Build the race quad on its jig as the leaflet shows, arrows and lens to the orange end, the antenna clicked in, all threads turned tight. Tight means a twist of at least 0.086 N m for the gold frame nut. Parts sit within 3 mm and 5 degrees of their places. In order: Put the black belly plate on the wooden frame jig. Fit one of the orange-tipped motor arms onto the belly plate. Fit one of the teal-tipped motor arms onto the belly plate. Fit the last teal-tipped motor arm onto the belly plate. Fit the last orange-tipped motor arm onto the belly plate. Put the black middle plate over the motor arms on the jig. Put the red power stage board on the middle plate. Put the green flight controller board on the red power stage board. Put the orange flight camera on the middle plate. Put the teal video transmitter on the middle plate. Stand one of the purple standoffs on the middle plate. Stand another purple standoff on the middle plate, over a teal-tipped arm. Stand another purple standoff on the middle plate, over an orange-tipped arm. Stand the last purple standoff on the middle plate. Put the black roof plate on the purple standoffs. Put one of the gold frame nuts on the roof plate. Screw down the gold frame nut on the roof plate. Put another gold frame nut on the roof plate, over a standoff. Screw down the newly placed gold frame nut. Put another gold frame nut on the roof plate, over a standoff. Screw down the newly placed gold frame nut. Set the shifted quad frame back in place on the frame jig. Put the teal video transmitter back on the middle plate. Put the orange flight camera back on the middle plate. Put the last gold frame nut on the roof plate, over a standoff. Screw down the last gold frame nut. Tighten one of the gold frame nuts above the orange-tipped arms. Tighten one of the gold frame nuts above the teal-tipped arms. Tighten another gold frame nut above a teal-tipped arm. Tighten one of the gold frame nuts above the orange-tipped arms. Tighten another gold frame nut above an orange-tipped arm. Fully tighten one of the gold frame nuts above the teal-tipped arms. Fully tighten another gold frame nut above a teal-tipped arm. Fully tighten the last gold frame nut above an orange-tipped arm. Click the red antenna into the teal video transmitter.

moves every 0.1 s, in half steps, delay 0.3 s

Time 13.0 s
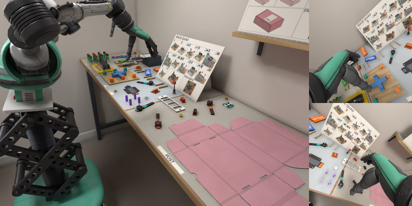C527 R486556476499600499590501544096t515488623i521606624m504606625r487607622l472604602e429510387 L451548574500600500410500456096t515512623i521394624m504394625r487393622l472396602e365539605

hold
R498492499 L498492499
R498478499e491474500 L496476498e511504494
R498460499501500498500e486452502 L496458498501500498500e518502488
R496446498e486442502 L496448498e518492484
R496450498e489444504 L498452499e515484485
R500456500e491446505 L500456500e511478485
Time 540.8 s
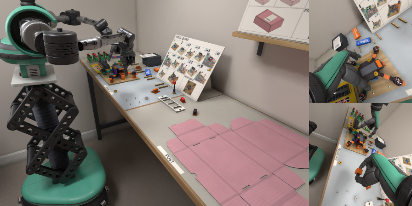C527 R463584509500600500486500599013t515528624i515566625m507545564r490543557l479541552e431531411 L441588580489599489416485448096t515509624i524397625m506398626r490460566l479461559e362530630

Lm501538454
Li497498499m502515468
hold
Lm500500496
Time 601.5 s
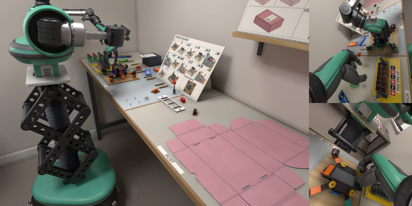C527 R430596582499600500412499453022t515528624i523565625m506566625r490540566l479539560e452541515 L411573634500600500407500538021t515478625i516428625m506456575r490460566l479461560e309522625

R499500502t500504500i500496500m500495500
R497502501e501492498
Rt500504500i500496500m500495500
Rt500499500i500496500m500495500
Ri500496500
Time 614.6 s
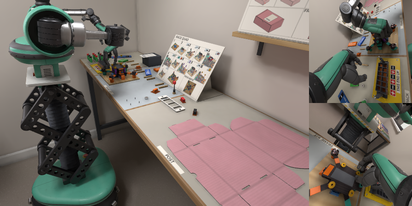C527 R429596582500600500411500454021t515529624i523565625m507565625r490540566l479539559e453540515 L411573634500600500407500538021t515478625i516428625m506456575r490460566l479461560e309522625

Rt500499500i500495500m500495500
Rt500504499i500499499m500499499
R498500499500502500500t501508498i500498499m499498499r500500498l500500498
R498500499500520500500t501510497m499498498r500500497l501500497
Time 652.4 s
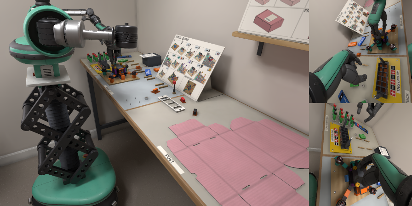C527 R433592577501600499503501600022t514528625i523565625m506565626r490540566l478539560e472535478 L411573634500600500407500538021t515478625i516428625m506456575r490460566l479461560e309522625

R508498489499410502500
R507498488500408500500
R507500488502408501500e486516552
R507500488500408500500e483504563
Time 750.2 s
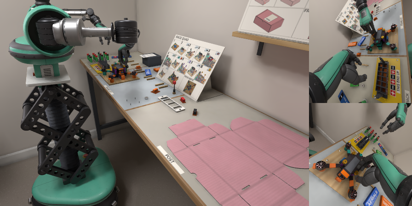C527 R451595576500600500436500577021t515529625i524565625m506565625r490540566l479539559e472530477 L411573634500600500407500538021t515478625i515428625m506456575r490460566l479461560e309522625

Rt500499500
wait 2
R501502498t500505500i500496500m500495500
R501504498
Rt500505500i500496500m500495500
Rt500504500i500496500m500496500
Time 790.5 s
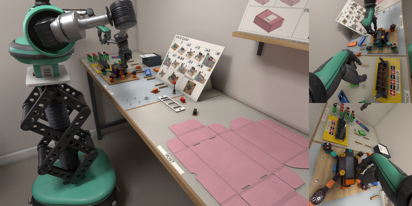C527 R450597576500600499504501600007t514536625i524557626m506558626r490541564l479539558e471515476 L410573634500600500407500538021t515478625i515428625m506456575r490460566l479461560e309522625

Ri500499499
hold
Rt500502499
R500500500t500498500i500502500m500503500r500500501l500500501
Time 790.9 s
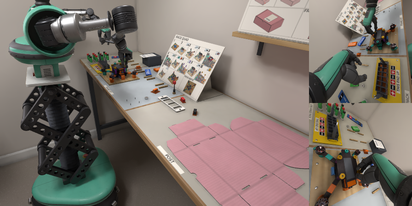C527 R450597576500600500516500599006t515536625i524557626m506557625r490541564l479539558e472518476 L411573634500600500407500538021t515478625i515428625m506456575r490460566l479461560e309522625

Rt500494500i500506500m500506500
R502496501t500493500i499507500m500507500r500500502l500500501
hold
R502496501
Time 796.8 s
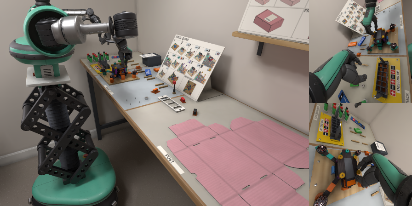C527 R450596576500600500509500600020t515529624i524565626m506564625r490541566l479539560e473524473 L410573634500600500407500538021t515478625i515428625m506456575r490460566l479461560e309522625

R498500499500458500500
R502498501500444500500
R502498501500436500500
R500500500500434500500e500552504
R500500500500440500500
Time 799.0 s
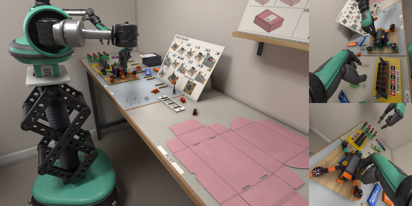C527 R450597576500600500449500586007t515535625i524556625m506558625r490540566l479539559e473533475 L411573634500600500407500538021t515478625i515428625m506456575r490460566l479461560e309522625

R497500505502548501500t503508497m500496498r500500497l500500498
R498498504501520498500t503505499i498496500m500498499r500500497l500500498
Rt503503499i498497500m500499499r500500497l500500498
R498500504500500500500t503502500i498498500m501500500l500501498
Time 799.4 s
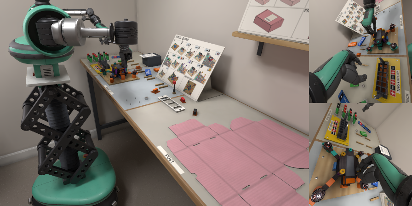C527 R451597576500600500500500600000t512542623i524553624m506554624r490540562l479539556e473532471 L411573634500600500407500538021t515478625i515428625m506456575r490460566l479461560e309522625

Rt502501500i499500499m501500500r499501499l500501499
Ri499497499m501499500r499501500l500501500
Ri499497499r499501501l501500501
Rt502500500i499500500m500501500r500500502l501500502
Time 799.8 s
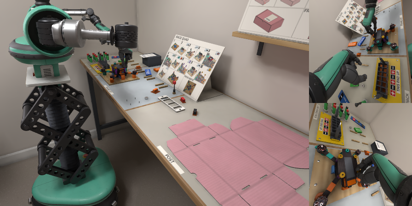C527 R450597576500600500509500600000t513540623i524554626m506554625r491540559l479540553e473534471 L411573634500600500407500538021t515478625i515428625m506456575r490460566l479461560e309522625

R500498500t502495500i500506500m500506500r500499505l501499504
R500496500t501492500i501510500m500510500r500499506l500499505
Rt500492500i500510500l500499504
R500496500i500506500
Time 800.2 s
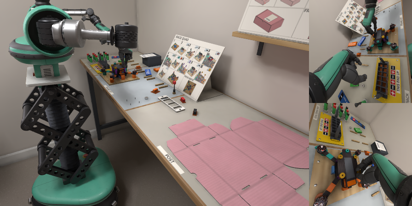C527 R450597576500600500509500600002t514537624i524554625m506555625r490541560l479540554e473534471 L411573634500600500407500538021t515478625i515428625m506456575r490460566l479461560e309522625

Rt500498500r500500501
hold
hold
R500500500500484500500m500501500
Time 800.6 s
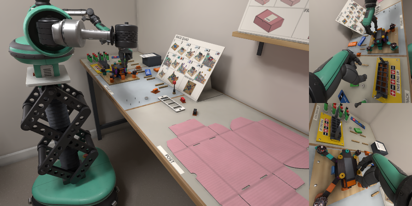C527 R450596576500600500509500600020t515529624i524565625m506564625r490540565l479539559e473534471 L411573634500600500407500538021t515478625i515428625m506456575r490460566l479461560e309522625

R499500502500466500500
R500500500498446499500
R500498500498432499500
R500498500500424500500
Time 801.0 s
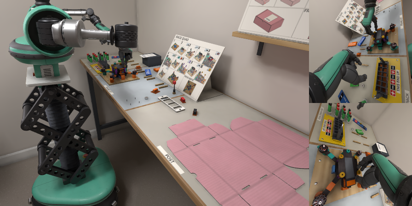C527 R450596576500600500501500600021t515529624i524565625m506565625r490540566l479539559e473533471 L411573634500600500407500538021t515478625i515428625m506456575r490460566l479461560e309522625

R500500500502426501500
R500500500502438501500
R498498499500454500500
R498500499500474500500
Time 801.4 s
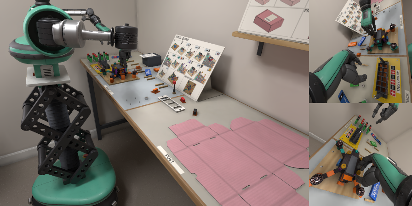C527 R450596576501600500454501589022t515529624i524565625m506566625r490540566l479539559e473535473 L411573634500600500407500538021t515478625i515428625m506456575r490460566l479461560e309522625

hold
hold
hold
R500502500t500504500i500495500m500495500
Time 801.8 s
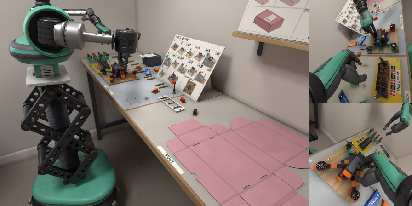C527 R450596576500600500431500572022t515529624i524565625m506566625r490540566l479539559e471540478 L411573634500600500407500538021t515478625i515428625m506456575r490460566l479461560e309522625

hold
R500502500t500504500i500495500m500495500
Rt500504500i500495500m500495500
Rt500504500
R500502500500504500500t500505500
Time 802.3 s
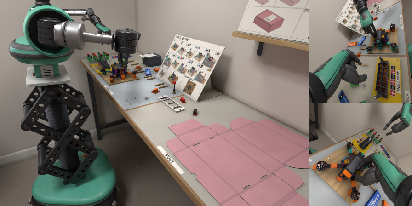C527 R450597576500600500431500572014t515532624i524561625m506561625r490540566l479539559e471540478 L411573634500600500407500538021t515478625i515428625m506456575r490460566l479461560e309522625

R500502500500518500500t500507498i499496498m500497498r500500499
R500502500500536500500t501514496i498493498m500493497r500500497l501501498
R500500500500558500500t500501500i499500500m501500500r500500501l501500500
R500498500500574500500t500504499i500499500m500499500r500500501
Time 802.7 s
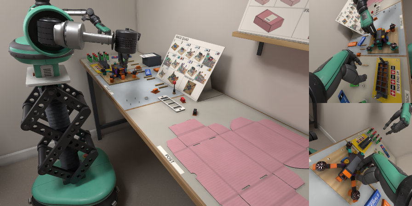C527 R450597576500600500433500574009t515534625i524557626m506558626r490540566l478539559e471540478 L411573634500600500407500538021t515478625i515428625m506456575r490460566l479461560e309522625

R498500499500580500500t501511496i499495498m499496498r500501498l500500498e504484480
R498500499500582500500t502516494i499492497m499493496r500500497e499520486
R499500502502574501500t503514495r500500497l501500497
R501498503502560501500t505515495m500491496r500500497l501501498
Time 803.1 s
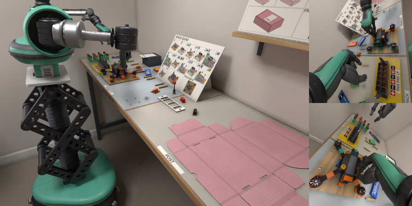C527 R450597576500600500471500596006t514536624i524557625m507557625r490540566l479539559e473536472 L411573634500600500407500538021t515478625i515428625m506456575r490460566l479461560e309522625

R502498501500538500500t507516495l501501498
Rt509516495i498495498m499490496r500500497l500500498
Rr500501497l500500498
hold
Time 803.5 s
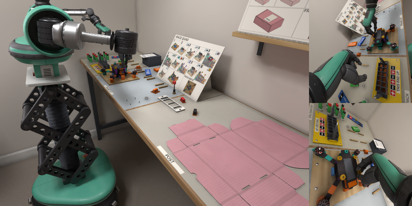C527 R450597576500600500519500598005t510537624i524554625m507559625r490540561l479540555e472539471 L411573634500600500407500538021t515478625i515428625m506456575r490460566l479461560e309522625

Rt510514495i498496498m500491496r500500498l500500498
Rt505507498i499498499m500496498r500500499l500500499
Rt499500500i500499500m500501500r500500501l500500501
Rt499499500i500501500
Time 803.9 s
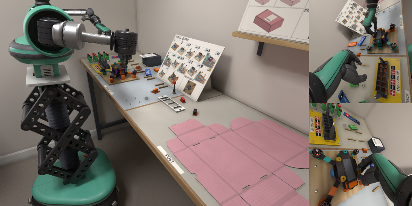C527 R450597576500600500523500597005t511536624i524555625m506558625r490541558l479540553e472540472 L411573634500600500407500538021t515478625i515428625m506456575r490460566l479461560e309522625

Rt500499500m500502500r500500501
R500500500t501499500i500502500m500502500
Rt501497500i500502500m500504500
Rt503495500i500506500m500504500r500500502l500500502
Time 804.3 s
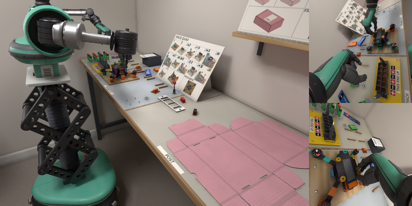C527 R450597577500600500523500597009t510534624i524557625m506560625r490541559l479540553e472540472 L410573634500600500407500538021t515478625i515428625m506456575r490460566l479461560e309522625

Rt504496500r500500504l500500503
Rt503498500m500501500l500500503
Rt502500500r500501503l500500503
R500498500r500499503l501499503
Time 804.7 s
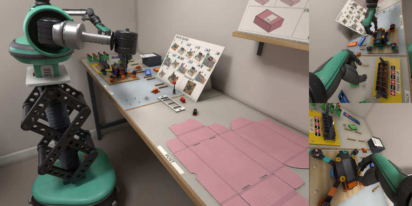C527 R450597577500600500523500597018t512530624i524561625m506564625r490541560l478540555e472540472 L411573634500600500407500538021t515478625i515428625m506456575r490460566l479461560e309522625

hold
R500496500
hold
hold
R500500500500498500500t501500500i500501500m500501500r500500501
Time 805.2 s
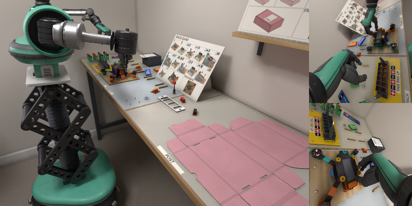C527 R450597577500600500523500597020t514529624i524564625m506564625r491540565l479539559e472540472 L411573634500600500407500538021t515478625i515428625m506456575r490460566l479461560e309522625

R500500500500484500500t501499500
R501498498500464500500
R501498498500440500500
R500500500500422500500
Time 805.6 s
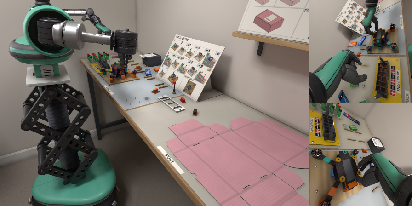C527 R450596577500600500522500598020t515529624i524564625m506565625r490540566l479539559e472539472 L411573634500600500407500538021t515478625i515428625m506456575r490460566l479461560e309522625

R500498500500416500500
R500498500500416500500
R500498500502430501500
R497500501502448501500
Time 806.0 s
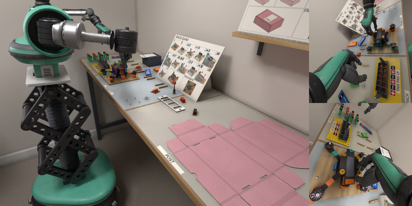C527 R450597576500600499482501598022t515528624i524565625m506565625r490540566l479539559e472538471 L411573634500600500407500538021t515478625i515428625m506456575r490460566l479461560e309522625

R500500500500472500500
hold
R501500498
hold
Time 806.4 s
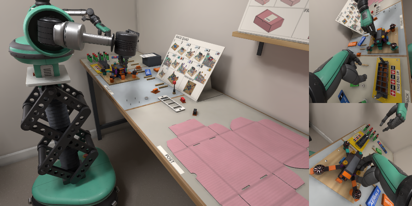C527 R450596576500600500437500577022t515528624i524565625m506565625r490540566l479539559e471542476 L411573634500600500407500538021t515478625i515428625m506456575r490460566l479461560e309522625

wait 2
R500502500t500505500i500496500m500495500
hold
Rt500505500i500496500m500494500
Rt500504500i499495500m500495500
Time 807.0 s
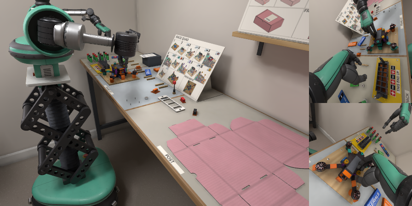C527 R450597576500600500433500575022t515528624i524565625m506565625r490540566l479539559e471543477 L411573634500600500407500538021t515478625i515428625m506456575r490460566l479461560e309522625

Rt500505500i499495500
R500502500500502500500t500504499i499498500m500498499
R500502500500516500500t501511496i499495498m500494497r500501498l500500498
R500500500500536500500t500504499i500498499m500498499r500501500l500500501
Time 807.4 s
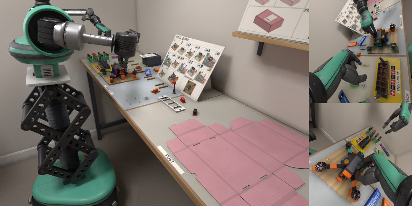C527 R450597576500600500434500575012t515533625i524560625m506559626r491540566l479539559e471543477 L411573634500600500407500538021t515478625i515428625m506456575r490460566l479461560e309522625

R500498500501558498500t500508498i500495499m500496499r500501498l500500499e509474471
R497498501501574498500t501514496i499494498m499495498r500500497l500500498
R497498501502582501500t501515495i499493498m499494497l501500497
R499498502502580501500m500494497r499500497l501501497
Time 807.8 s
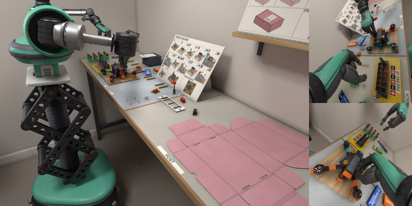C527 R451597576500600499444500583003t516537623i523556625m506555624r491540565l479539559e471542475 L411574634500600500407500538021t515478625i515428625m506456575r490460566l479461560e309522625

R498498504502566501500t502511496i499496499m500495498r499500497
R498498504502550501500t503507498i499498499m500497499l500500498
R497498505500528500500t502505499i499498500m501500500r500501497l500500498
Rt502503500i499498500m501500500l500500498
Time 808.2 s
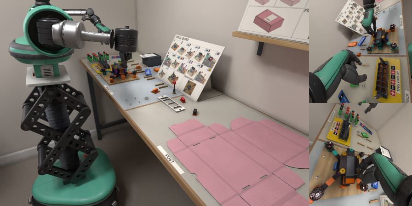C527 R450597576500600500497500600000t514540623i524554624m506554624r490541562l479539556e473537471 L411573634500600500407500538021t515478625i515428625m506456575r490460566l479461560e309522625

R498498504t502503500i499500500m501502500l500501499
Rt502503499i499499499m500499499
Ri500499500m500499500r500500502l500500501
Rt502503499
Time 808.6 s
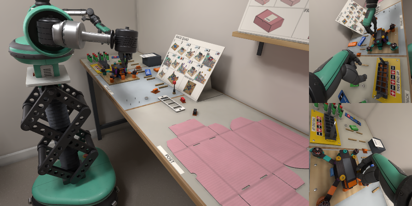C527 R450597576500600500520500598000t513539624i524554625m506553625r490541559l479540553e473538472 L411573634500600500407500538021t515478625i515428625m506456575r490460566l479461560e309522625

Rt501502500i500499500m500499500r500500501
Rt500501500i500501499m500501499r500500499l500500499
Rt500499500i500502500m500502500
Ri500503500m500503500
Rt501499500i500503500m500503500r500500499
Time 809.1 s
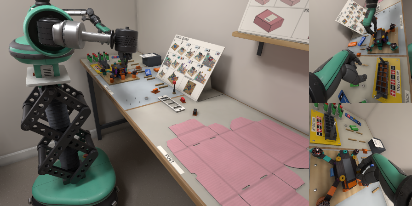C527 R450597577500600500520500598003t513536625i524555626m506554625r490542560l479540554e472538472 L411573634500600500407500538021t515478625i515428625m506456575r490460566l479461560e309522625

Rt501495500i500505500m500506500r500500501l500500501
Rt503493499i500506500m500509500r500500502l500500502
Rt502495499m500506500r500499505l500499505
Rt502498500r500499505
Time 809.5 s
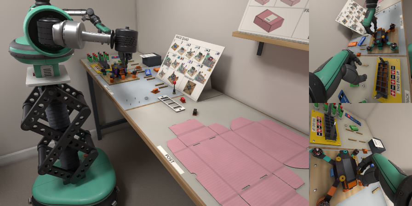C527 R450597577500600500520500598008t512534625i524558625m506557625r490541559l479540553e472538472 L411573634500600500407500538021t515478625i515428625m506456575r490460566l479461560e309522625

Rr500499504l501500504
R500498500t501501500
R500496500r500500501
hold
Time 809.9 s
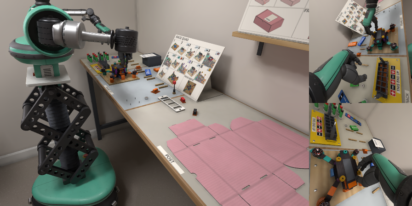C527 R450597577500600500520500598021t514528624i524564625m506565625r490540563l478539557e472538472 L411573634500600500407500538021t515478625i515428625m506456575r490460566l479461560e309522625

hold
hold
R501498498500480500500t500499500i500501500
R501498498500456500500e503480495
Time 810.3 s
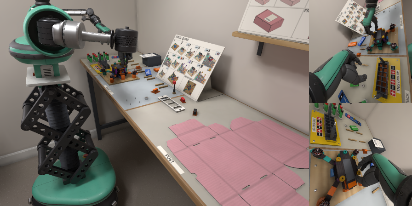C527 R450596577500600500520500598020t515529624i524564625m506565625r490540566l479539560e472538472 L411573634500600500407500538021t515478625i515428625m506456575r490460566l479461560e309522625

R501500498500438500500i500501500
R500498500500426500500
R502498501500418500500
R500498500500414500500
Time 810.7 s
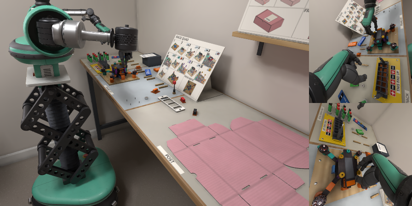C527 R450596576501600500499500600022t515528624i524565625m506565625r490540566l479539560e473536471 L411573634500600500407500538021t515478625i515428625m506456575r490460566l479461560e309522625

R498500499500418500500
R497500501502432501500e491516543
R497500501502452501500
R500500500500476500500
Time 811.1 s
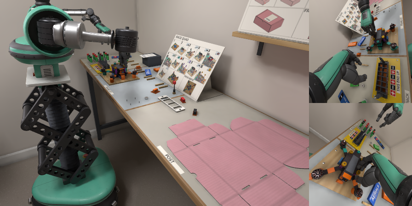C527 R450596576501600500443501582022t515528624i524565625m506565625r490540566l479539560e472538474 L411573634500600500407500538021t515478625i515428625m506456575r490460566l479461560e309522625

hold
R501500498
hold
hold
